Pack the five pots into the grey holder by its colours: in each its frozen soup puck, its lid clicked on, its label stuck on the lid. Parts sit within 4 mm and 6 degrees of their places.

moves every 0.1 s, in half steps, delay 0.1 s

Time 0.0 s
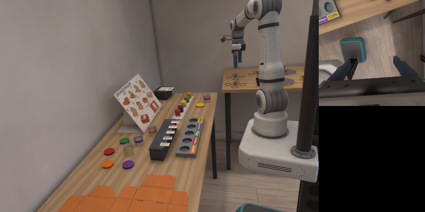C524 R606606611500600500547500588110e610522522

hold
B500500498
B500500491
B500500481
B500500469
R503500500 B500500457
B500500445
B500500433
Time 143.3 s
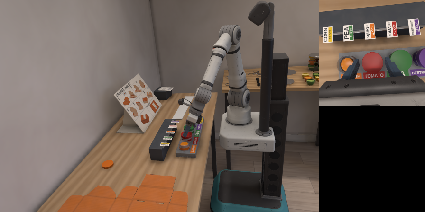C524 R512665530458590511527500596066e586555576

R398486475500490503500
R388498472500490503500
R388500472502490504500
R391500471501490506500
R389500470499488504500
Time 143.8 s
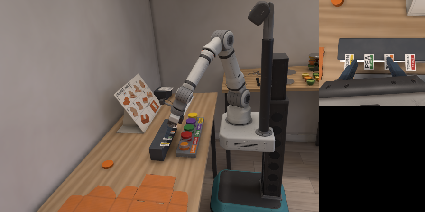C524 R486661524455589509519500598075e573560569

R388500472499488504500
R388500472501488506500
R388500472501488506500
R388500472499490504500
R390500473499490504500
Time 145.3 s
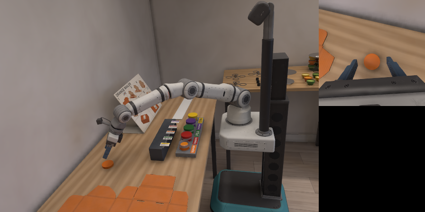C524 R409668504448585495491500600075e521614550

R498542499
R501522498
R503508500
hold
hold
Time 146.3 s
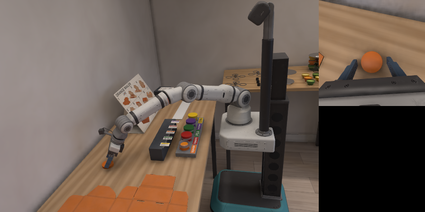C524 R408681503447585495491500600075e520617550

R500506500
hold
R500500500500500500480
hold
hold
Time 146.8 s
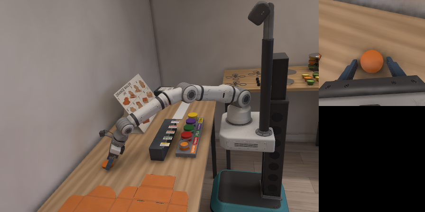C524 R408683503447585495491500600073e520617549

hold
hold
hold
R502500501500500500496
hold
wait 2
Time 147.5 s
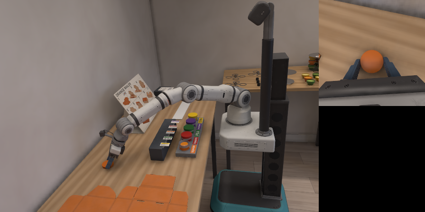C524 R409683503447585495491500600059e520617550

R500484500
R500462500
R500430500
R506410499
R526406501500502500500
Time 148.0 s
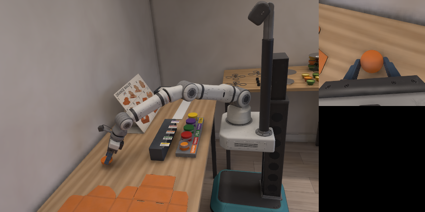C524 R409674503447585495491500600059e521615550

R551422504500506500500
R581452505500510500500
R603480508501510498500
R613496508501512498500
R614498510501512498500
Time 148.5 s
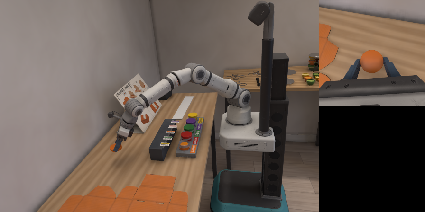C524 R427660505447584499498500600059e533593552

R614500510500512497500
R614500510498512499500
R612500510500512500500
R612502510501512498500
R613500508501512498500
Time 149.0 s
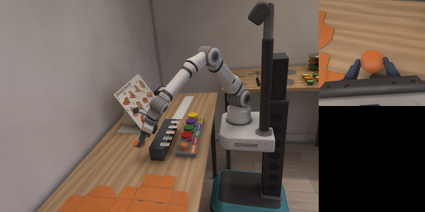C524 R456660507446584504508500600059e552574556

R613500508501512498500
R613500508501512498500
R613500508500512497500
R614500510498512499500
R612500510500512500500
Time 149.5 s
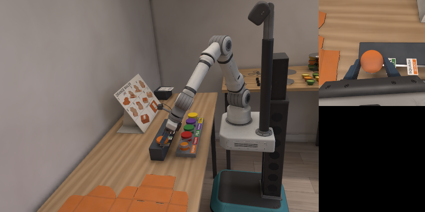C524 R485660510448585510519500598059e569564560

R607508509501512498500
R596518507501512498500
R564528504
R533532501
R510522501
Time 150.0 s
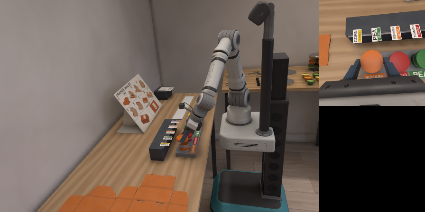C524 R508664512448584514527500596059e581559564

hold
hold
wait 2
R500500500
R500504500500500500490
R500512500
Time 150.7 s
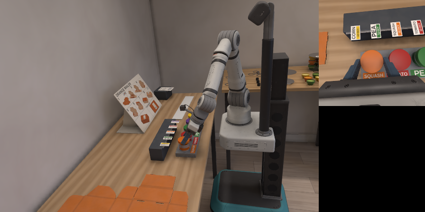C524 R509666512449585515527500596059e581559563

R499516502
R499518502
R497518500
R497518500
R497516500
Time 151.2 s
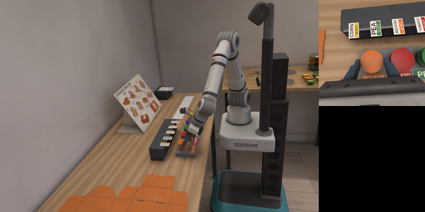C524 R508670512448584515527500596058e579560561

R496524502
R494524501500500497500
hold
R496518502
R497508500
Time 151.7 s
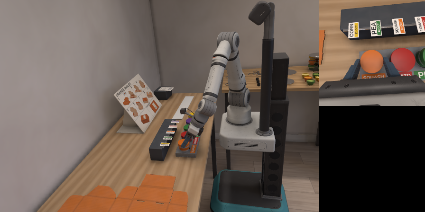C524 R508670512448584515527500596058e579561560

R500498500
R500488500
R501484498
R503486500
hold
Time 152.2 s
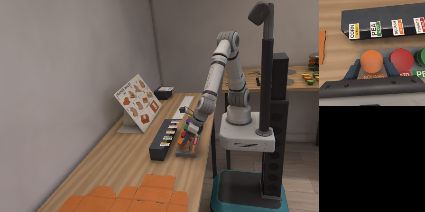C524 R508668512449585515527500596058e579560561

R500498500
hold
R500504500
R500510500
R500514500
R500510500
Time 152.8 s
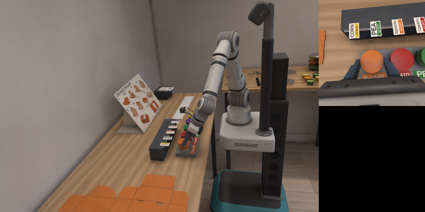C524 R508669512449585514527500596058e579560561

R500506503500500500510
R502502501500500500508
hold
R500502500
hold
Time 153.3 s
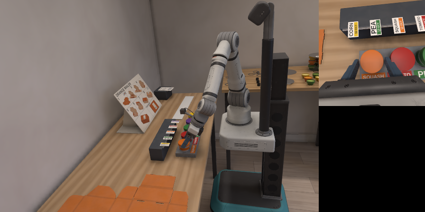C524 R509671512449585515527500596066e579561561

hold
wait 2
R500482500
R496464502
R489456507496500492500
R481460510494500482474
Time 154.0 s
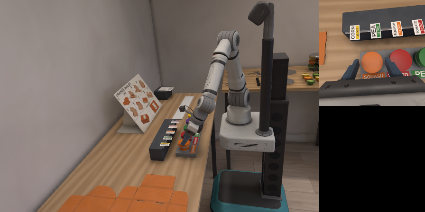C524 R508666512449585514527500596066e580560562

R470470514492502472500
R465480517491502467500
R458492522490502463500
R455496525490500463500
R457500524490500463500
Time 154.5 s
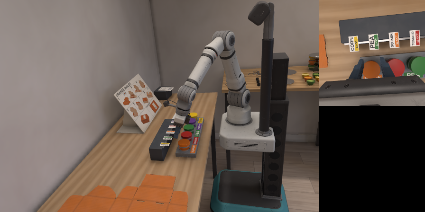C524 R501660516471595508528500596041e575559567

R462504520488500464500
R472514515490500471500
R483518512495500481500
R493512505
R497504500500500497500
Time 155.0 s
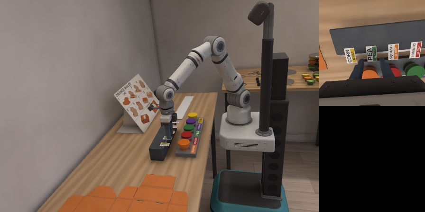C524 R492663521500600500528500596040e562564567

hold
hold
R503508500
R504516501
R502520501
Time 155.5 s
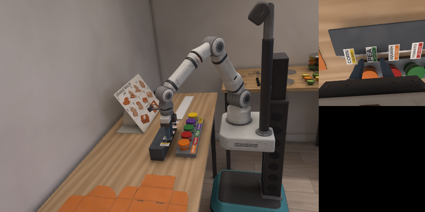C524 R492664521500600500528500596040e561565567

R499518502
R500512500
hold
hold
R500498500500500500485
hold
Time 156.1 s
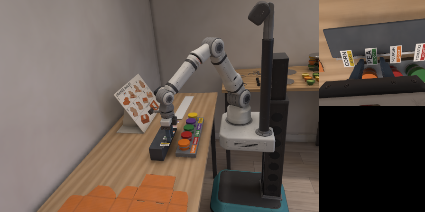C524 R492667521500600500528500596040e560566566

hold
hold
R500500500
hold
R500500500500500500496
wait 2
R510492498
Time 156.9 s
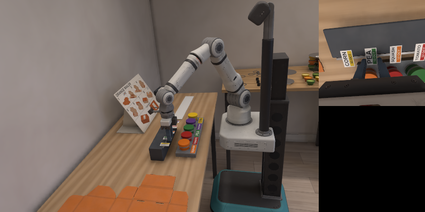C524 R492667521500600500528500596028e560566566

R518486497
R526478501
R528476510
R543480536
R564488561
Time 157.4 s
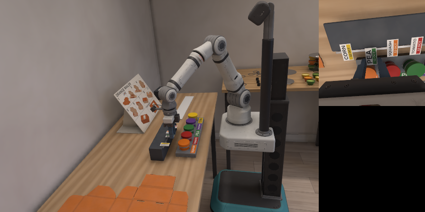C524 R497663521500600500528500596028e564563568

R577494580500498500500
R580498585
R580504585
R575510578
R553520555
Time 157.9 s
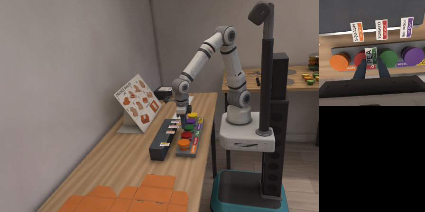C524 R515662540500600500527500596028e582555581

R530526530
R511520512
hold
hold
R498500499
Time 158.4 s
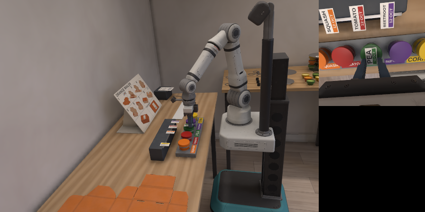C524 R523667548500600500527500596028e588553585

hold
hold
R500506500
R500512500
R500512500
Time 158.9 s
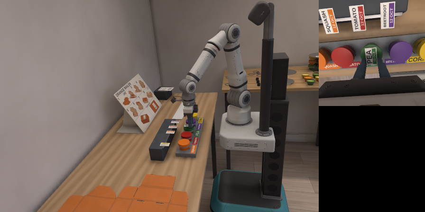C524 R523668548500600500527500596028e587553585

R498506499500500500510
R500502500500500500506
hold
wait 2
R499496502
R496492502500500500479
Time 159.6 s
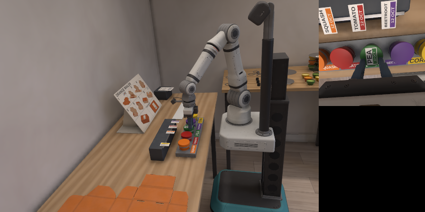C524 R523669548500600500527500596034e586554584

R489492504
R483494504
R485498503
R490502502
R496506502
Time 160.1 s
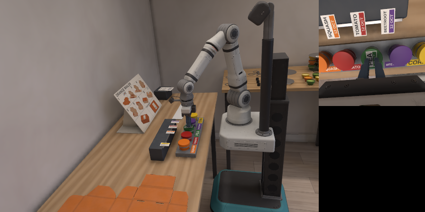C524 R520667549500600500527500596013e585554584

R497508500
R500510500
R500510500
hold
hold
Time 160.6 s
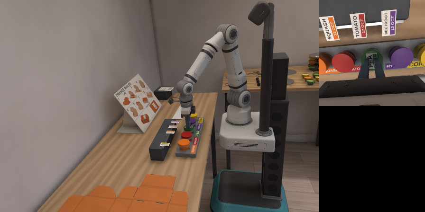C524 R519669549500600500527500596013e584554584

R500494500
R496480502
R473462501
R449456502500502500527
R425470503
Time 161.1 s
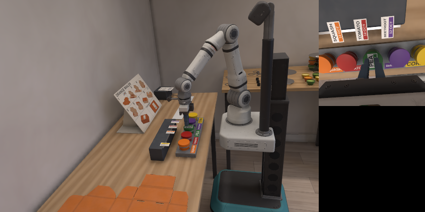C524 R516663549500600500528500596013e585554585

R418486502
R435504500
R462514499
R486514501
hold
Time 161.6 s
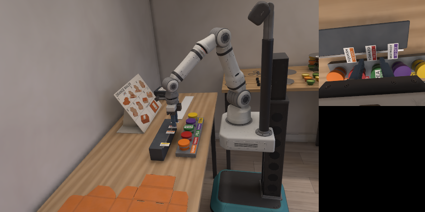C524 R501663549501600500528500596040e574557581

R500500500
hold
R500500500
R502508501
R503516500
R501520498
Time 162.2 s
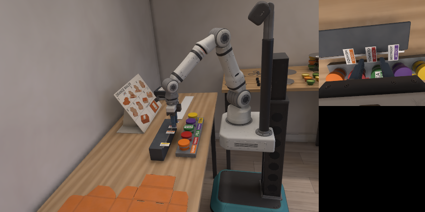C524 R501664550500600500528500596040e573557581

R501520498
hold
hold
hold
R500500500500498500485
hold
